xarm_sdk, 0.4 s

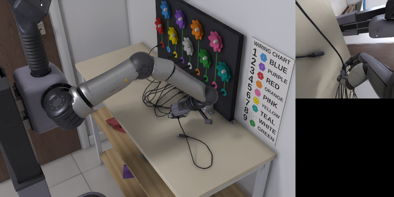R 500 -151 58, 19 48 -85, -92 39 2, 1, tips 15 29 90, 16 48 91, 6 36 56, -8 34 50. Base. Camera -102 -1064 1013, 36 70 -62, 87 -50 -6
arm.set_servo_cartesian([500.1, -150.5, 57.6, 178.7, 31.2, -113.8])
arm.set_gripper_position(9)
arm.move_thumb(14.9, 28.5, 89.5)
arm.move_index(15.8, 47.6, 91.3)
arm.move_middle(5.7, 36.3, 55.6)
arm.move_ring(-8.3, 33.9, 50.3)
base.move(0.0, 0.0, 0.0)

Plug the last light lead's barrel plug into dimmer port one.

arm.set_servo_cartesian([508.6, -152.8, 96.2, 190.7, 33.8, -135.6])
arm.set_gripper_position(0)
arm.move_thumb(16.1, 37.4, 85.2)
arm.move_index(16.8, 38.9, 86.7)
arm.move_middle(5.7, 37.3, 53.1)
arm.move_ring(-8.2, 34.9, 47.0)
base.move(0.0, 0.1, 0.0)
